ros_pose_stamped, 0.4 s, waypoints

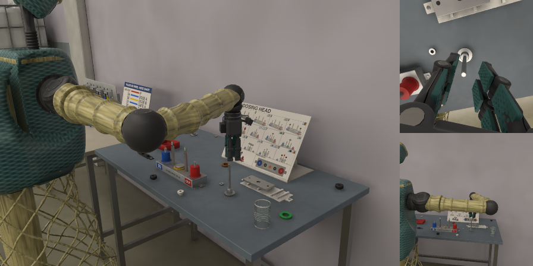R 539 -614 174, -1 0 -100, -56 -83 0, 32. Base. Camera -377 -1515 668, 61 73 -30, 76 -65 -4
pose: {position: {x: 0.5395, y: -0.6143, z: 0.1737}, orientation: {x: -0.956, y: 0.294, z: 0.003, w: 0.001}}
gripper: {position: 0.0322}
base: {forward: 0.0000, left: 0.0000, turn_left: 0.000}

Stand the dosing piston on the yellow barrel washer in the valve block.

pose: {position: {x: 0.5414, y: -0.6158, z: 0.1114}, orientation: {x: -0.956, y: 0.295, z: 0.003, w: 0.001}}
